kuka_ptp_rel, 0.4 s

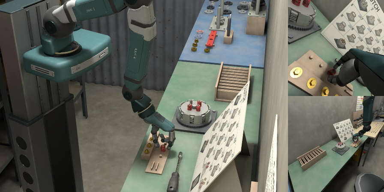R joints -8 60 131 -48 -8, 449 68 31, 2 -9 -100, 96 26 0, 14, tips 15 26 124, 15 67 125, 7 43 74. Torso joints 823. Base. Camera 1182 -1097 1041, -50 71 -50, 83 56 -2

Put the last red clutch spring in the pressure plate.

PTP_REL {A1 0.01, A2 0.15, A3 -0.16, A4 0.02, A5 -0.01}
GRIP(7.5)
SET_thumb({thumb_x -0.1, thumb_y 4.9, thumb_z 0.0})
SET_index({index_x 0.0, index_y -4.8, index_z -0.6})
